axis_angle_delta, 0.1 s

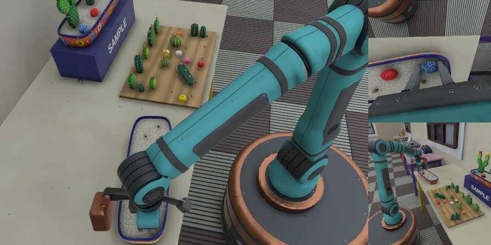R 506 382 824, 0 -1 -100, -18 98 -1, 40. Camera 375 655 1583, 11 -61 -78, -98 -18 0

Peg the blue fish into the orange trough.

position: 0.0 0.0 0.0; gripper: 5.1
